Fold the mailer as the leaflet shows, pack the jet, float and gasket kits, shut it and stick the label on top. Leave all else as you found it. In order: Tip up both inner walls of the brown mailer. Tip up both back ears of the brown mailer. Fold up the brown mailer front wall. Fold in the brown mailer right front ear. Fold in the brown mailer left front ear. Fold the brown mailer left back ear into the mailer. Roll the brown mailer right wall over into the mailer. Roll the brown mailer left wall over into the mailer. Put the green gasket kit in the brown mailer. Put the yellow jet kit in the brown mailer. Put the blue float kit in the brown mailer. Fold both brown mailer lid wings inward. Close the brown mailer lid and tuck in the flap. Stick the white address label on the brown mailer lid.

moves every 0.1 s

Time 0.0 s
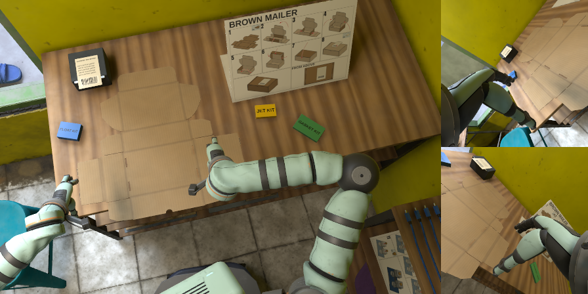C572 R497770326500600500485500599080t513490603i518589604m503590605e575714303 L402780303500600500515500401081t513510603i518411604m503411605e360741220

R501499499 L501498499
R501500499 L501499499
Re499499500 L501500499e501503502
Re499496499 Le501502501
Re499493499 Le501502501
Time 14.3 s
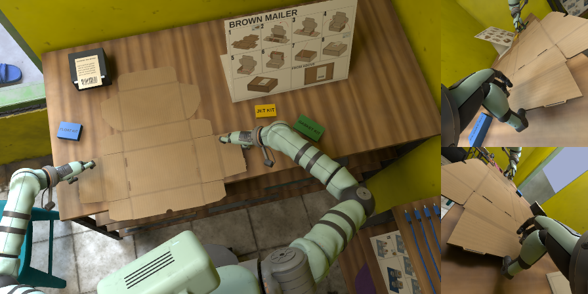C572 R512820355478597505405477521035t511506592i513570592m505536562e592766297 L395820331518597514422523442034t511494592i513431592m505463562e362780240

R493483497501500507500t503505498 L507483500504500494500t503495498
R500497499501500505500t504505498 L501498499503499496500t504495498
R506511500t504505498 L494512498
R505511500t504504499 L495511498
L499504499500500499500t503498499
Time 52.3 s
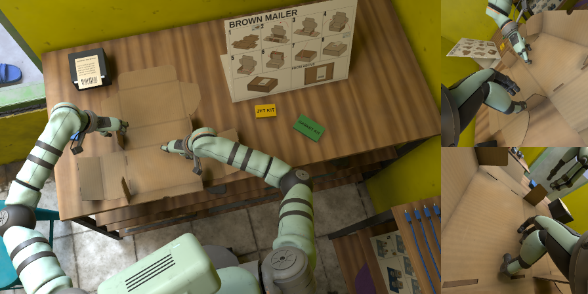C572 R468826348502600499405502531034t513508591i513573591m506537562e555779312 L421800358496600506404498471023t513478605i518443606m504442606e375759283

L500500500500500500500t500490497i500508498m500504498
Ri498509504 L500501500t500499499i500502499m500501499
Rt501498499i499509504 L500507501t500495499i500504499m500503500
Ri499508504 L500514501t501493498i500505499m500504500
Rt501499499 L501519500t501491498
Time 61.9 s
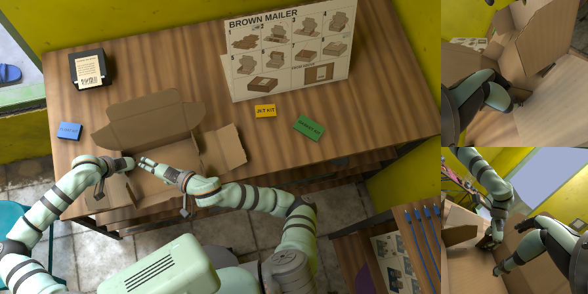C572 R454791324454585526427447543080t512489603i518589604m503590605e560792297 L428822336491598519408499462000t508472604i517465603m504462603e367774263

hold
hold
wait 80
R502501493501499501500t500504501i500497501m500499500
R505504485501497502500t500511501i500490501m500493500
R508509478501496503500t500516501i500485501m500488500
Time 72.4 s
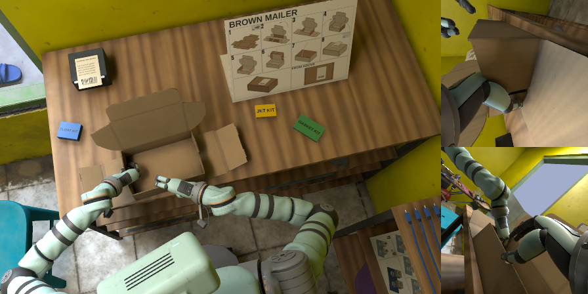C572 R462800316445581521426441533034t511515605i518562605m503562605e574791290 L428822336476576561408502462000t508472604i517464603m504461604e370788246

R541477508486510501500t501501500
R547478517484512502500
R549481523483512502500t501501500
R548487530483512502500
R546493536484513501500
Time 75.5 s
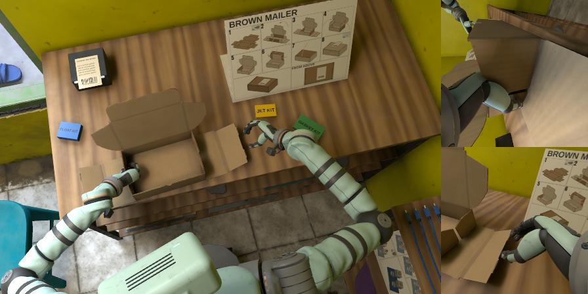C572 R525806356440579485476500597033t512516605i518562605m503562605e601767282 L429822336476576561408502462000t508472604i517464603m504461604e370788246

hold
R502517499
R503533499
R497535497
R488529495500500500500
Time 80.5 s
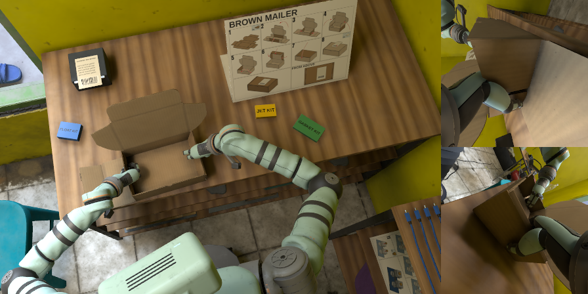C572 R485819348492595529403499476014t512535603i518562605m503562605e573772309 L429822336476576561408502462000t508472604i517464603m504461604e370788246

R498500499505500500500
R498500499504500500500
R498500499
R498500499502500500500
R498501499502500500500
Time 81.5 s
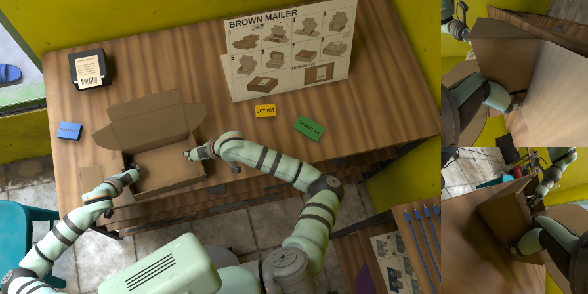C572 R485819348493592539403502476013t512535603i517560604m503561605e574774307 L429822336476576561408502462000t508472604i517464603m504461604e370788246

R498501499503500500500
hold
R498502500502500500500
R498502499502500499500
R498502499502500499500
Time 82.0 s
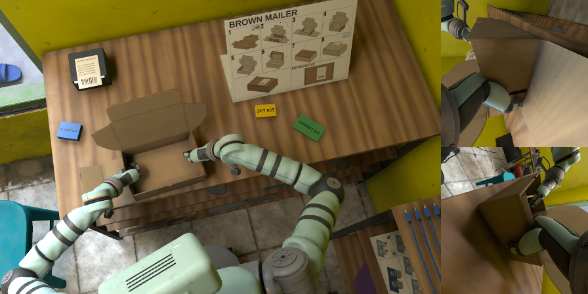C572 R485819348493590543403504476013t512535603i517560604m503560605e575775306 L429822336476576561408502462000t508472604i517464603m504461604e370788246

R498502500502500500500
R498502499502500500500
R498502499502500499500
R498503499502500499500
R498503499502500500500
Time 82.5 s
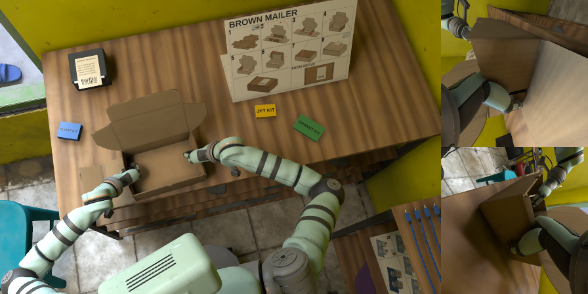C572 R485819348493588547403505476012t512535603i517560604m503560604e575775305 L429822336476576561408502462000t508472604i517464603m504461604e370788246

R498503500502500500500
hold
hold
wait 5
R498506499503499500500t505522489i500488497m500496498
R498508499506499501500t505519491i500490498m500497499
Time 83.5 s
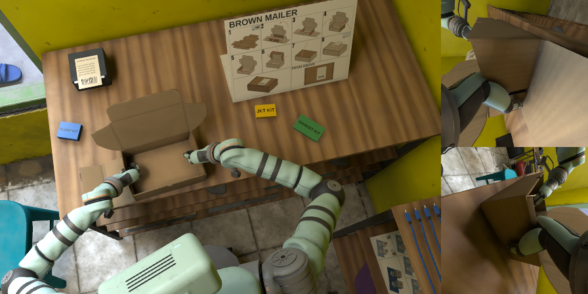C572 R485820348492587549403505476011t511535603i517559604m503559604e576776304 L429822336476576561408502462000t508472604i517464603m504461604e370788246

R498510499506500501500t505517493i500492499
R498511499505500500500t504516493m500498500
R498512499503499500500t503515493i500493499m500499500
R499513500503499500500t504515494i500495499
Rt504516494
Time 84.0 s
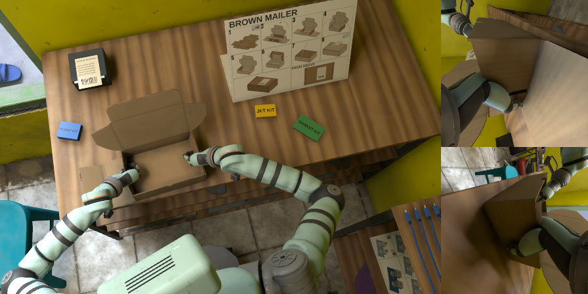C572 R484820348492583555403506477013t510532604i517557604m503558604e576779302 L429822336476576561408502462000t508472604i517464603m504461604e370788246

R500513501t504516494
Rm500501500
Rt504516494i500497500
Rt504515494
hold
R500511501502499502500t505518493i500494499m501499500
R500505502497499501500t507527486i500488496m501495498
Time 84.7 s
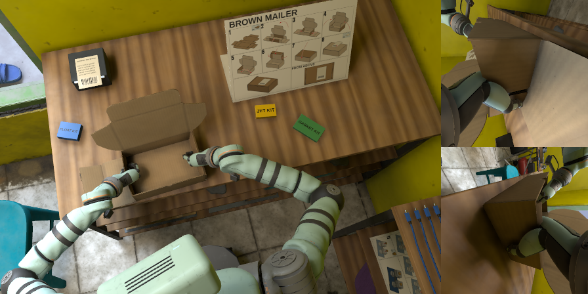C572 R484821347493584554403506477014t510532604i517557604m503559604e576779302 L429822336476576561408502462000t508472604i517464603m504461604e370788246

R500499503493499499500t507529485i500487496
R499498503496499500500t507530485i500485495m500494498
R498498501t506527486i500485495
hold
hold
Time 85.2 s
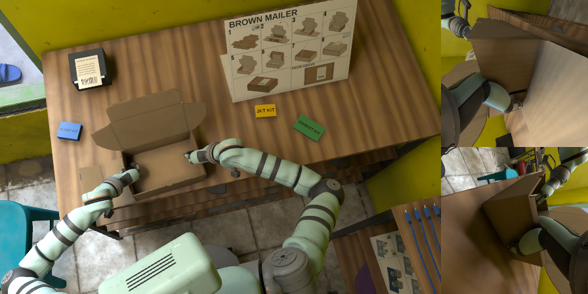C572 R485820348494587548403506476008t511536603i518557604m504557603e575776305 L429822336476576561408502461000t508472604i517464603m504461604e370788246

hold
hold
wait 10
R498502499502499501500t504522489i499487496m500496499
R498505498505499502500t503519491i499489497m500497500
R498507498505499502500t503517492i499491497m500498500
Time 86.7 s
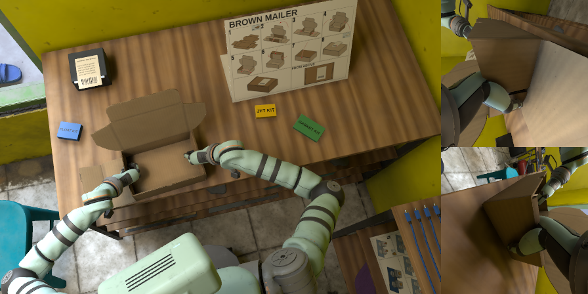C572 R485820348493585551403506476009t510535603i517556604m504557604e576777304 L429822336476575561408502461000t508472604i517464603m504461604e370788246

R499509498505499502500t504518492i500493498m500499500
R499511499505499502500t505517493i500494499
R499513499504499502500i500495499
R500514500t505517493i500496499m500501500
R500514500
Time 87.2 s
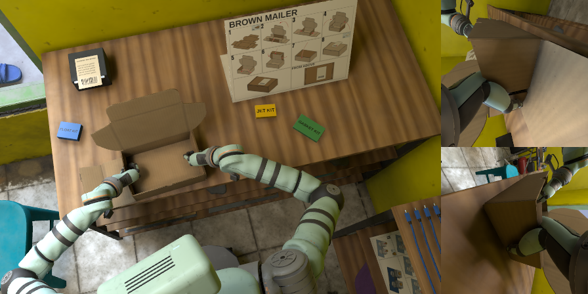C572 R484821348493584554403506477010t510533604i517555604m504556604e575778302 L429822336476576561408502462000t508472604i517464603m504461604e370788246

Rt505517493
Rt505517494i500497499
R501513500504498502500
hold
R501513501
R501512501503498502500t505520492i500495499m500499500
R501505502498498501500t507529485i500489496m500495498
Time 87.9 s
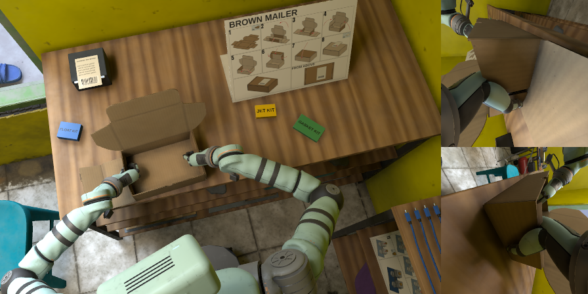C572 R484821348494584554403507477011t509533604i517555604m504557604e575778303 L428822336476576561408502462000t508472604i517464603m504461604e370788246

R500498502494499500500t507530484i500488496
R499497502496499501500t508531484i500486495m500494498
Ri499486495
Rt506528485i499485495
hold
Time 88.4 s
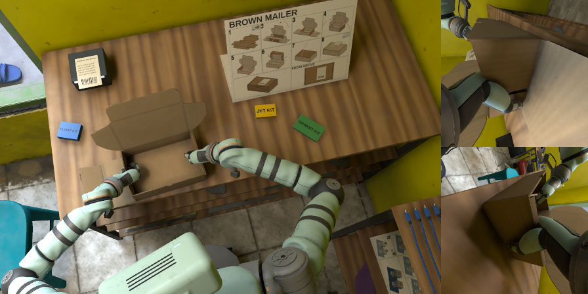C572 R485820348495588548403507477005t510537603i518554604m504555603e575776305 L429822336476575561408502461000t508472604i517464603m504462604e370788246

R497498499
hold
hold
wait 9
R498501499502499502500t504524488i499488496m500497500
R498504498505499503500t503521490i499490497m500498500
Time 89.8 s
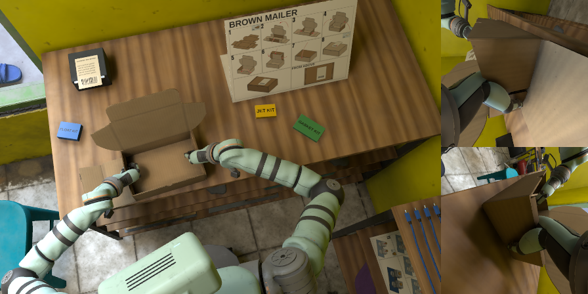C572 R485821348494587549403506477005t510536604i518554604m504555603e575776304 L429822336476575561408502461000t508472604i517464603m504462604e370788246

R498506498506499502500t503519491i499492497m500499500
R498509498505498502500t502518492i499494498
R499511499505498502500t505519492i499495498
R500514499t505519492i500496499
R500515499504498502500t505518493i500497499m500501500
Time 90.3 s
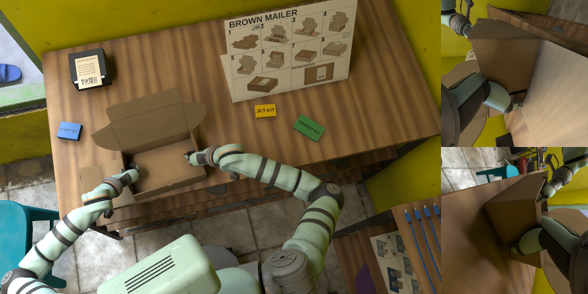C572 R484821348493584554403507477007t510534604i517553604m504554604e575778303 L429822336476575561408502461000t508472604i517464603m504461604e370788246

hold
hold
R500514500t505518493
hold
hold
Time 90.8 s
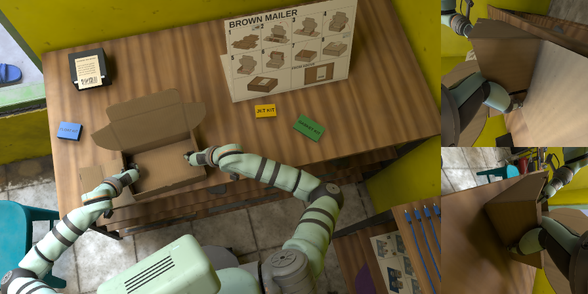C572 R484821348494584554403507477008t509533604i517552604m504556604e575778303 L429822336476576561408502462000t508472604i517464603m504461604e370788246

Ri500499499
hold
hold
hold
Ri500498500
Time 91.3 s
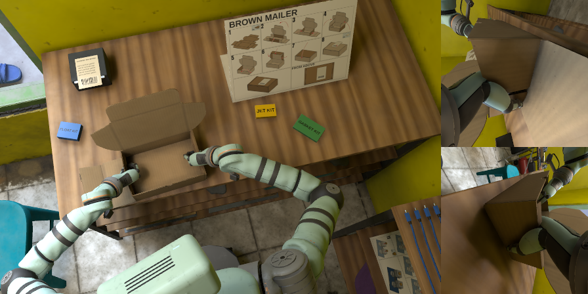C572 R484821348494584554403507477008t509533604i517553603m504556604e575778303 L429822336476576561408502462000t508472604i517464603m504461604e370788246

hold
R500512500503498503500t506522491i500495499m500499500
R500505501498498502500t507530484i500490496m500495498
R500499502494499500500t508531483i500489496
R498496502494499501500t508532483i499488495m500494498
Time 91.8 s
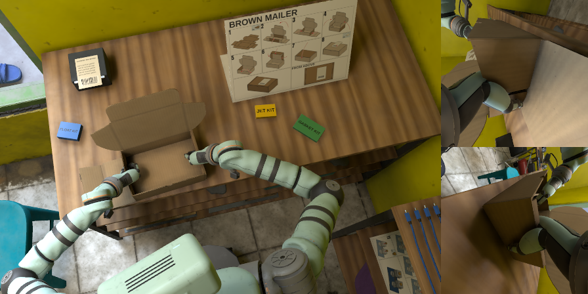C572 R485821348496588548403507477004t509536604i518552603m504553603e575776305 L429822336476576561408502462000t508472604i517464603m504462604e370788246

R497494501494499501500i499487495
R497494500495499500500t506529484i499486494
R497496499497499500500
R498499499500499501500
R498500499502499502500
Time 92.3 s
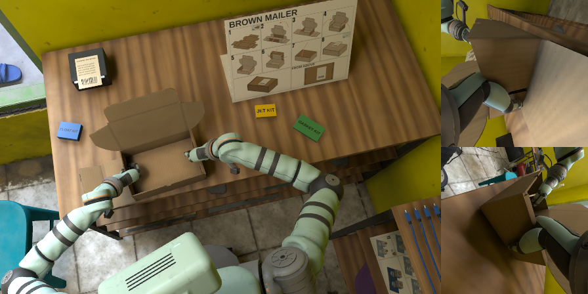C572 R485820348495591542403506476003t509537604i518553604m504554603e574773307 L429822336476575561408502461000t508472604i517464603m504462604e370788246

R498499499502500501500
hold
hold
R498503498505499502500t506526486i499486495
R498506498509498503500t505523489i499489496m500496499
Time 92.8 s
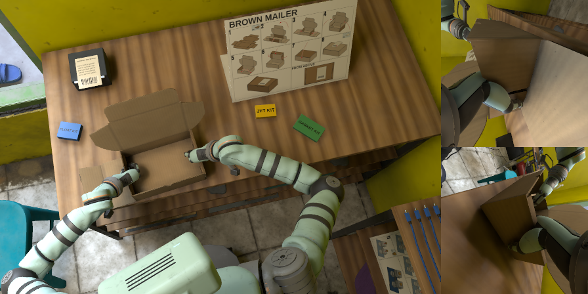C572 R485820348494589546403506476003t509537604i518553604m504554603e575775306 L429822336476575561408502462000t508472604i517464603m504462604e370788246

R498506498509499502500t505521490i499490496m500497499
R498508498508499502500t504520491i500492497m500498499
R499510498506499502500t505520491i500495499m500499500
R499512499505499502500t505520491i500496499
R500512499504498502500t505520492
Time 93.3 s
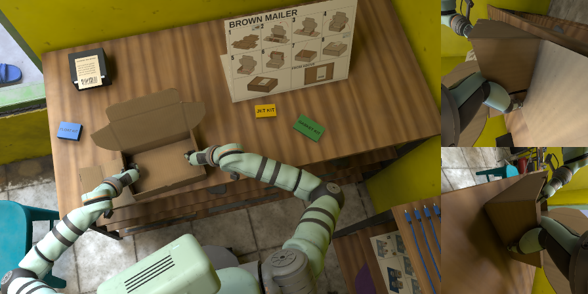C572 R484821348493584554403506477005t510534605i517551604m504553603e575778303 L429822336476575561408502461000t508472604i517464603m504462604e370788246

R500513499t505520492i500497499m500501500
Rt505519492
hold
hold
Rt505516494i500499500m500501500
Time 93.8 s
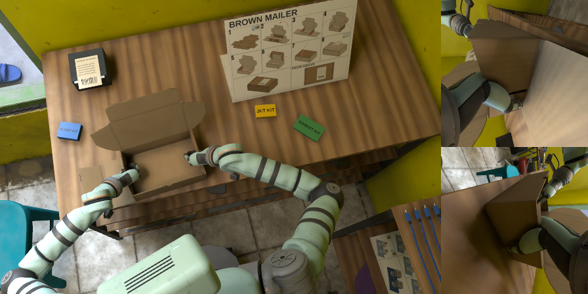C572 R484821348493584554403507477006t509534605i517551603m504554603e575778303 L429822336476576561408502461000t508472604i517464603m504462604e370788246

R500513500t505513496i500502501m500502501
Rt505511497i500503501
Rt505510497m500502501
Ri500502500
Rt504510497i500502500m500502500
Rt504509497i500502500
Rm500501500
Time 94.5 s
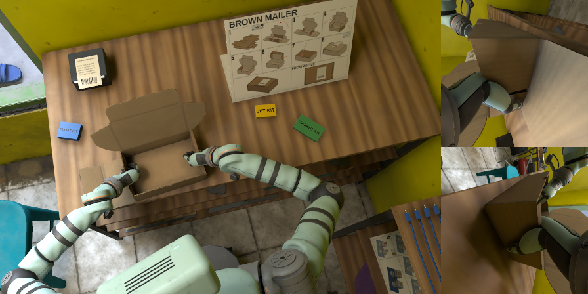C572 R484821348493584554403507476012t509532605i518555604m504557604e575778303 L429822335476575561408502461000t508472604i517464603m504462604e370788246

Rt504509498
Ri500501500
R500500502500500500500 L500500502500500500500
hold
Rt503508498
Rt502507498i500499500
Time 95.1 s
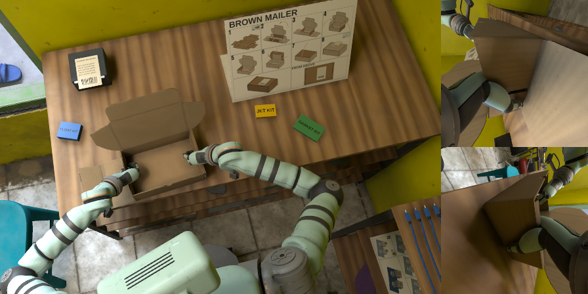C572 R484821348494585552403507477012t511533605i518557605m504558604e575777304 L429822336476577560408502461000t508472604i517464603m504462604e370788247

hold
Rt501507498
R501504499 L500502499t507473488i498513492m500506496
R502511498504499503500 L500506499504501501500t506479492i499509495m500504497
R503516498506498504500 L500508498506501502500t505484495i499506497m500503498
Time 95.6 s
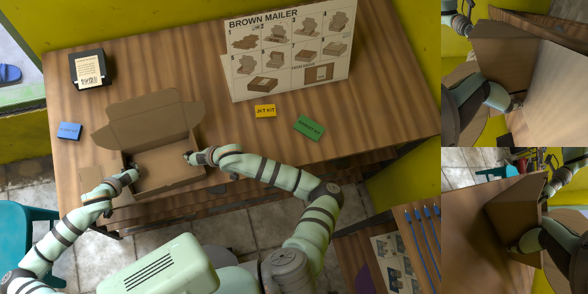C572 R484821348492583555403506477013t510532606i518557605m504558605e576778303 L428822336477575562408503462000t508472604i517464603m503461604e370788246

R503516498t502508497 L500509498t505487497i499504498m500502499
R504516499 L500509500t505490498i499503499m500501500
L500509502504500502500t505491498i499502499
Rt503509498 Lt505492498
Lt504493498i500502499m501501499
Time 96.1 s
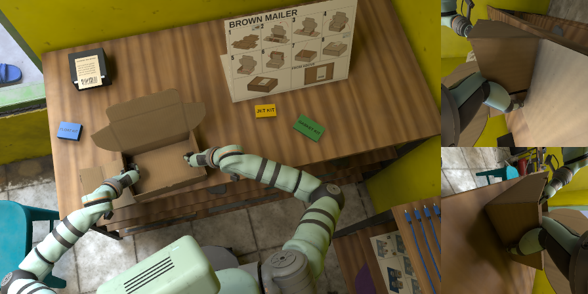C572 R484821347492584554403506476014t509531605i518557605m504558605e576778303 L429822335476575562408502462000t509473604i517463603m503460605e370788246

hold
Rt504511497
Rt505520493i500493498m500497499 Lt505482495i500507497m500504498
R502514503t506530486i500486496m500493498 Lt506472489i499514493m500507496
Rt507536481i499482494m500491497 Lt507468485i499517490m500509495
hold
R501514503505498503500
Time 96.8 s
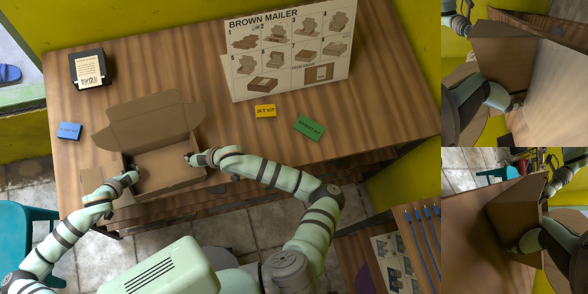C572 R484821347492584554403506477010t510533605i517555604m504555604e576778303 L429822335476575562408502462000t509472604i517464603m504461604e371788245

Lt507469485
hold
hold
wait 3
R501509504500499503500
R501505504495499503500
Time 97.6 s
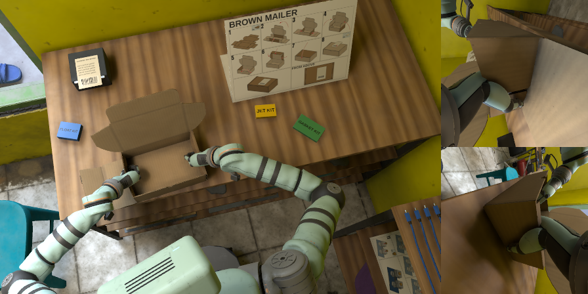C572 R485821347493586550403505477007t509533605i517553604m504554604e576777303 L429822335476574562408502462000t510472604i517464603m505461604e371789245

R501503505492499504500
R500502505489499504500
R499501505488498504500i500489495
R499500505487498504500i500488495 L497509503
R498500504487499503500t507530483
